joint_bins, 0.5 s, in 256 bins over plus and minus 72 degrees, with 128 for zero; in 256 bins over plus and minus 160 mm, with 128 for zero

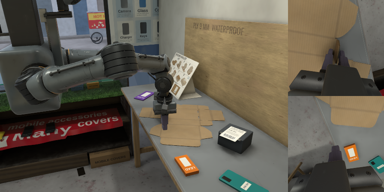R joints 114 36 -120 96 -72 17 67, 524 -239 137, 1 0 -100, 99 -17 1, 0. L joints 90 1 -116 34 -70 41 13, 621 58 53, -16 -31 -94, -90 44 0, 20. Torso joints 392. Base. Camera 207 -1049 637, 25 89 -37, 96 -28 -3

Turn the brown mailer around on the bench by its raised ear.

128 128 128 128 128 128 128 0 128 129 129 128 128 128 128 1 128 128 128 128
